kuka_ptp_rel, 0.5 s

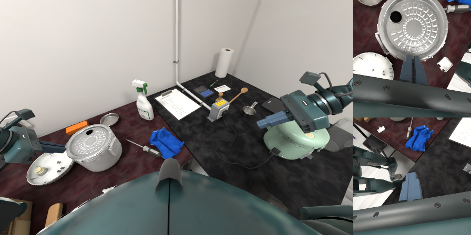R joints 85 97 -83 122 -49 67 -63, 336 -287 296, 11 70 -71, 99 -17 -1, 0. L joints 39 111 -61 124 -72 43 -36, 331 407 198, 31 -28 -91, -69 -72 -1, 4. Torso joints 410. Base. Head -2 47. Camera 109 -3 587, 68 -3 -74, -4 -100 0

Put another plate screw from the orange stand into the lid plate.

R: GRIP(3.1)
L: PTP_REL {A1 3.46, A2 2.78, A3 -4.49, A4 3.78, A5 3.49, A6 1.66, A7 -12.21}
L: GRIP(5.4)
